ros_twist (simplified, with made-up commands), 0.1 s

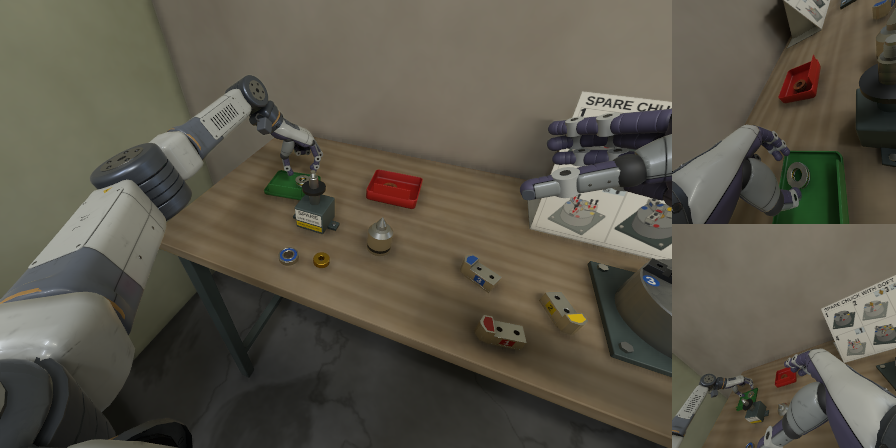R 421 -43 1183, 21 88 -42, 97 -22 1, 96, tips 15 -12 123, 21 106 124, 4 106 125, -13 107 122, -28 104 102. L 712 403 890, 0 0 -100, -69 73 0, 47, tips 15 -16 124, 23 -78 126, 6 -78 125, -10 -40 66, -21 -40 59. Camera 126 35 1319, 67 31 -68, 42 -91 0

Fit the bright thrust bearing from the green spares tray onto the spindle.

right_twist: {linear: {x: 0.000, y: 0.000, z: 0.000}, angular: {x: 0.00, y: 0.00, z: 0.00}}
right_gripper: {position: 0.096}
right_thumb: {thumb_x: 0.000, thumb_y: 0.000, thumb_z: 0.000}
right_index: {index_x: 0.000, index_y: 0.000, index_z: 0.000}
right_middle: {middle_x: 0.000, middle_y: 0.000, middle_z: 0.000}
right_ring: {ring_x: 0.000, ring_y: 0.000, ring_z: 0.000}
right_little: {little_x: 0.000, little_y: 0.000, little_z: 0.000}
left_twist: {linear: {x: -0.002, y: 0.004, z: -0.040}, angular: {x: 0.00, y: 0.00, z: 0.00}}
left_gripper: {position: 0.047}
left_thumb: {thumb_x: 0.000, thumb_y: 0.000, thumb_z: 0.000}
left_index: {index_x: 0.000, index_y: 0.000, index_z: 0.000}
left_middle: {middle_x: 0.000, middle_y: 0.000, middle_z: 0.000}
left_ring: {ring_x: 0.000, ring_y: 0.000, ring_z: 0.000}
left_little: {little_x: 0.000, little_y: 0.000, little_z: 0.000}
